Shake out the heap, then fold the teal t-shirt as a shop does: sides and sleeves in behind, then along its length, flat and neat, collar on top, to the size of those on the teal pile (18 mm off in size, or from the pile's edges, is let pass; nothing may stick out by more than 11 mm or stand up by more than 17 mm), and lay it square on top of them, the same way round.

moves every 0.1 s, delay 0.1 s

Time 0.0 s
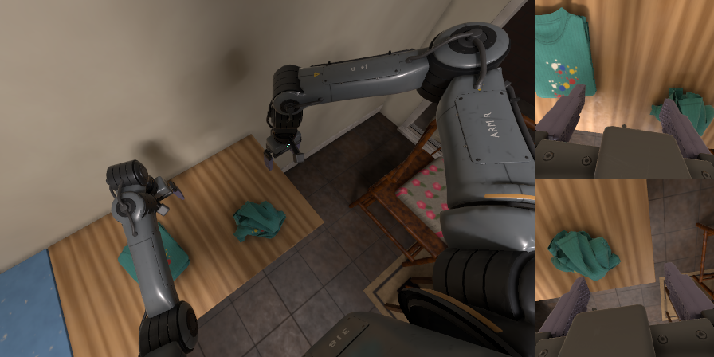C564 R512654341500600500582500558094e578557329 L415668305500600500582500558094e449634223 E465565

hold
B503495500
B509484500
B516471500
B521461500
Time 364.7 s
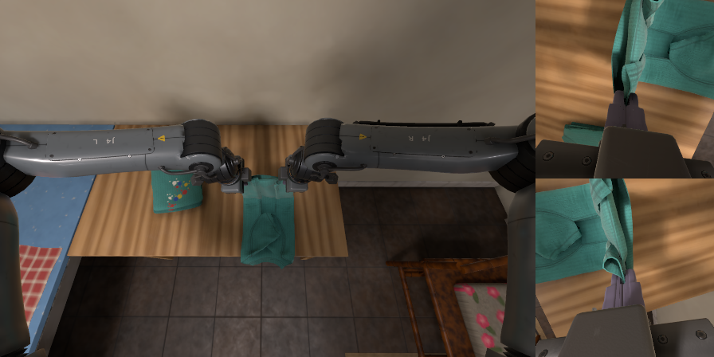C566 R515651317486596524500476597004e591557284 L481651316514596524501524403004e405558281 E500566

R500500508 L500500508 B492500500
R500499508 L500500508 B493500500
R500499506 L500500506 B494500501
R500500505 L500500505 B495500501
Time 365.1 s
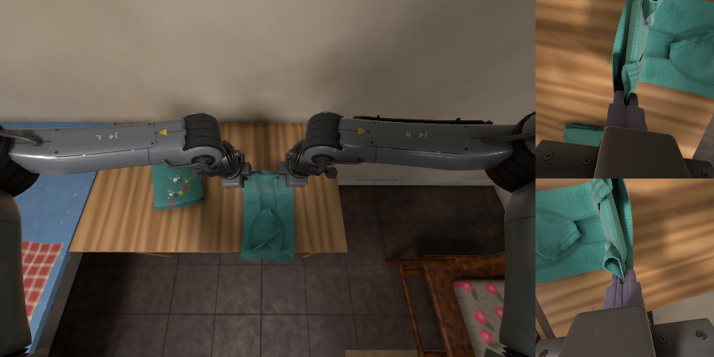C566 R515651321486596524500476597004e591558284 L481651320514596524501524403004e405558282 E500566

R500500503 L500500504 B496500500
R500500502 B497500499
L500500501
hold
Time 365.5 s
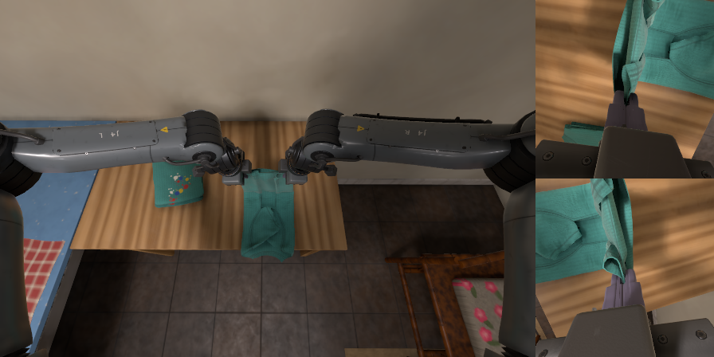C566 R515651322486596524500476597004e590558285 L481651321514596524501524403004e406558282 E500566

hold
hold
hold
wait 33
R500500502 L500500502 B499500500
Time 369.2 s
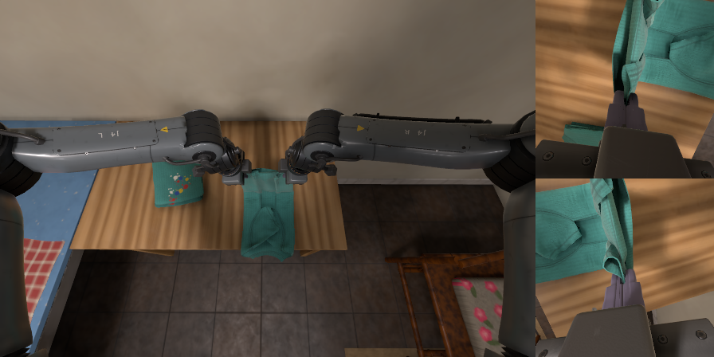C566 R515651322486596524500476597004e590558285 L481651321514596524501524403004e406558282 E500566

R500500503 L500500503 B497500500
R500500504 L500500504 B496500500
R500500505 L500500505 B495500500
R500500507 L501500507 B494500500
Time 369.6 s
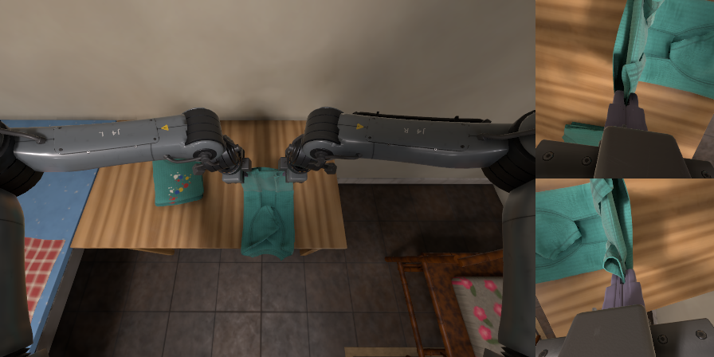C566 R515651324486596524500476597004e590558285 L481651323514596524501524403004e406559283 E500566

R500500507 L501500507 B492500500
R500500509 L500500508 B491500500
R500500510 L500500510 B490500500
R500500511 L500500512 B489500500
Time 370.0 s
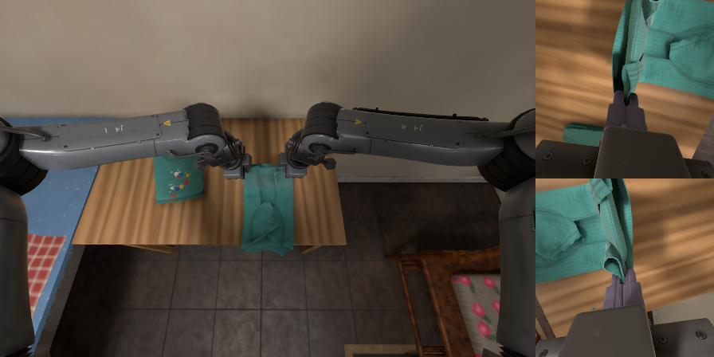C566 R515651328486596524500476597004e589558285 L481651327514596524501524403004e408559283 E500566

R500500511 L500500512 B488501500
R500500513 L500500512 B488501500
R500500514 L500499514 B487500500
R501500514 L501499515 B486500500
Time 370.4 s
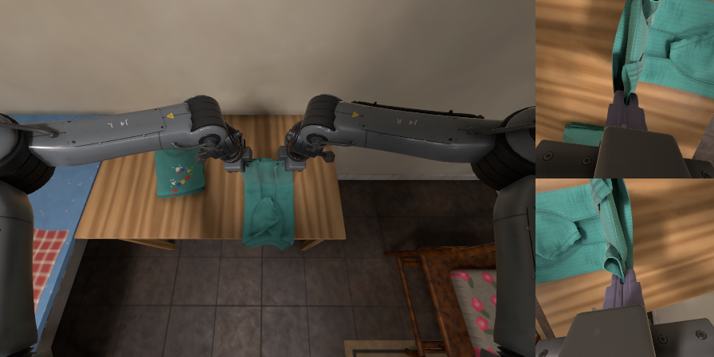C566 R515651333486596524500476597004e587559286 L481651333514596524501524403004e410559284 E500566

R501500514 L501500514 B485500500
R500500516 L499500515 B485500500
R500500517 L500500517 B484500500
R500500516 L500500517 B484500500
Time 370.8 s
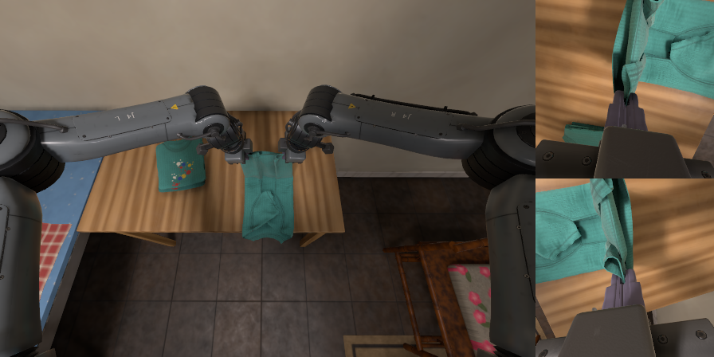C566 R516651340486596524500476597004e584560287 L481651339514596524501524403004e413560285 E500566

R500500516e491498502 L500500516e510497503 B484501500
R500499517 L500500516 B483501500
R500499517 L500499517 B483500500
R501501516 L501500516 B484500500
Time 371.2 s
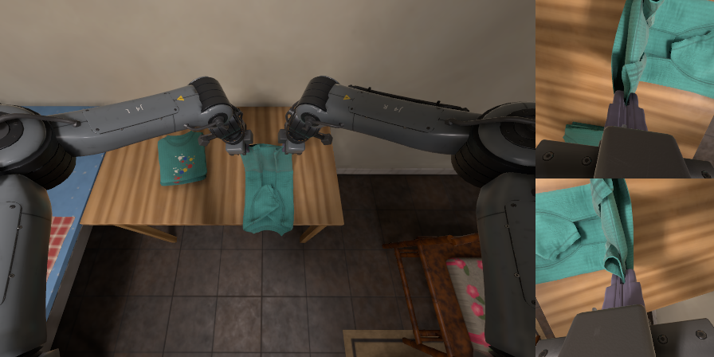C566 R515651348486596524500476597004e580559288 L481651347514596524501524403004e417560286 E500566

R501500516 L501500516 B484500500
R500499517 L499500516 B484500500
R500500515 L500500515 B485500500
R501500515 L500500515 B485500500
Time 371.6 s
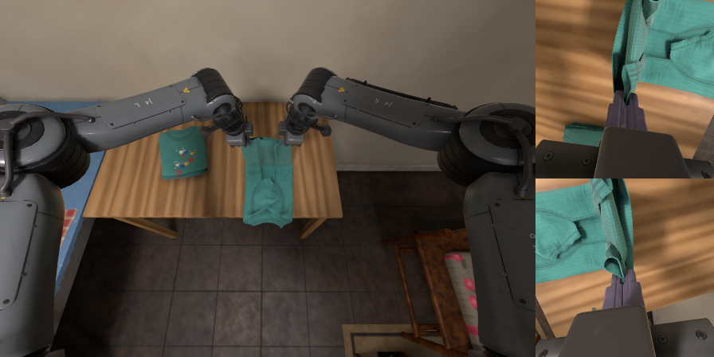C566 R516652355486596524500476597004e575561289 L481651354514596524501524403004e422561288 E500566

R500499515 L500500515 B486500500
R500500513 L500500513 B487501500
R500500513 L501499513 B487501500
R500500512 L500499513 B488500500
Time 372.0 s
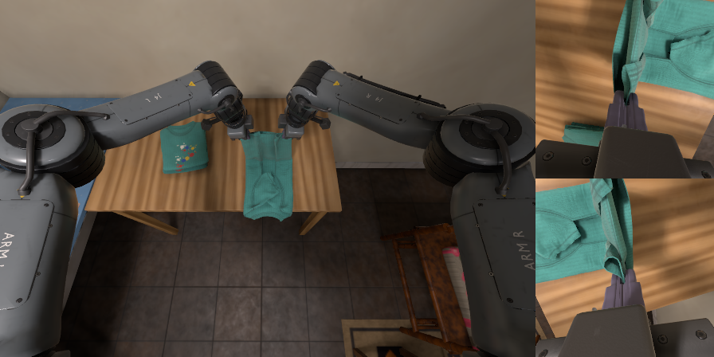C566 R516651361486596524500476597004e570562290 L481651360514596524501524403004e427562289 E500566

R500500511 L501500511 B489500500
R500499511 L500500511 B490500500
R500499509 L499500509 B491500500
R500500507 L500500507 B493500500
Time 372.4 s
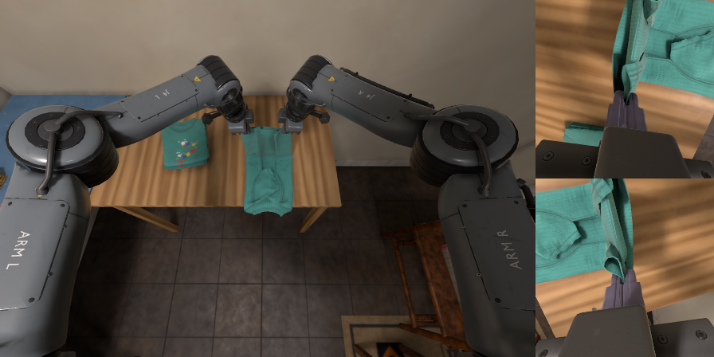C566 R516651365486596524500476597004e566563290 L481651364514596524501524403004e431563289 E500566

R501500507 L500499507 B494500500
R500500506 L500499506 B495500500
R500500504 L501500504 B496500500
B497500500
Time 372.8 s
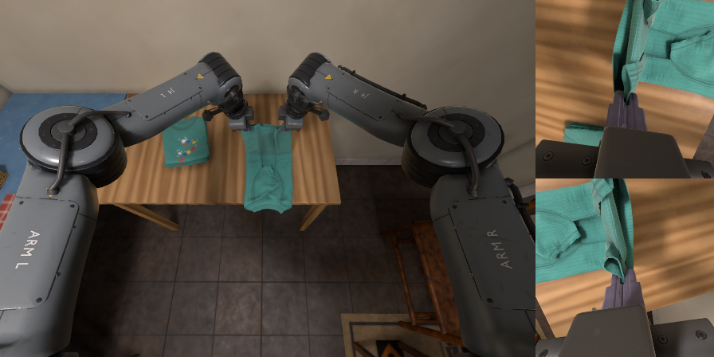C566 R516651368486596524500476597004e563564290 L481651367514596524501524403004e434564289 E500566

L500500501
R500500501
L500500501
hold
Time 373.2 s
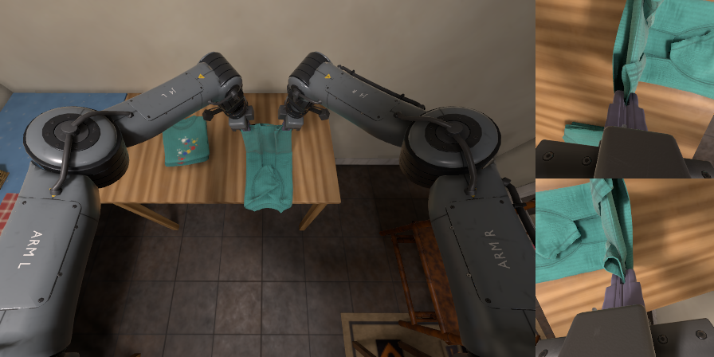C566 R516651368486596524500476597004e563564290 L481651367514596524501524403004e434564289 E500566

hold
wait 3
R500499500 L500499500
Re501501500 Le499501499
Re501503500 Le498504499
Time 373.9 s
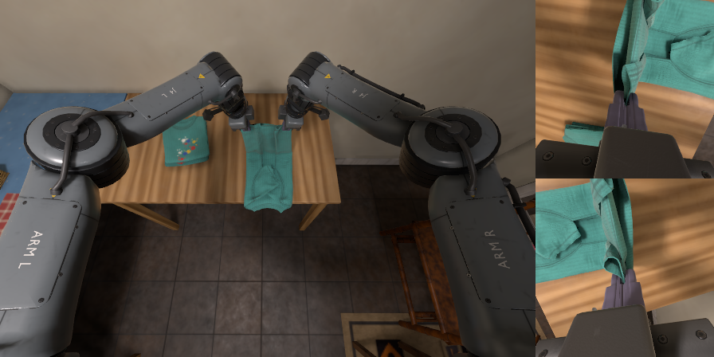C566 R516651368486596524500475597004e563563290 L481651367514596524501524403004e434563289 E500566

Re501505500 Le498504499
Re502505500 Le499504499
Re502505499 Le499505499
Re502507499 L500499500e498508499
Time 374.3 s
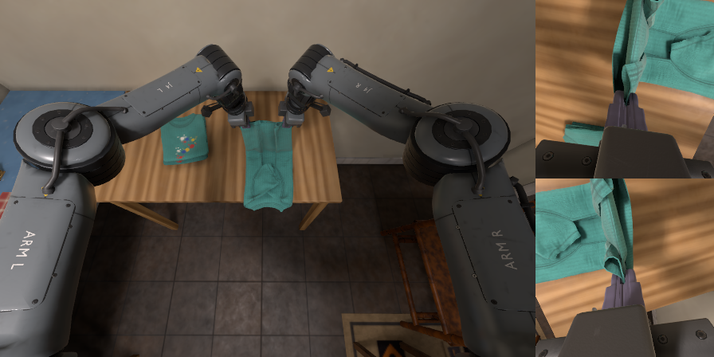C566 R516645368486596524500475597004e564560290 L481645367514596524501524403004e434560289 E500566

Re501508499 Le498509499
Re501507499 Le499507499
Re500507499 Le500507499
Re500507499 Le500508499
